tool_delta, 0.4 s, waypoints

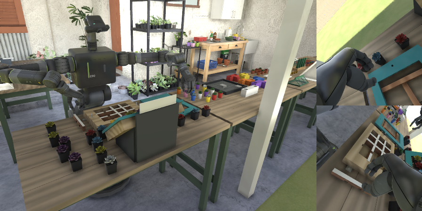R -456 517 1069, 0 100 0, 79 0 61, 25, tips 15 26 124, 24 66 126, 6 67 125, -10 40 66, -21 39 59. L 201 463 1274, 0 100 0, -61 0 79, 25, tips 15 -27 124, 24 -66 125, 7 -67 125, -10 -40 66, -22 -39 60. Base. Camera 627, 1 41 91, 100 -3 0

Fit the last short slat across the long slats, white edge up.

R499498582500500500501t500500500i500500500m500500500l499500500 L501499500500500500501t500500500i500500500m500500500r500500500l500500500 B500500500
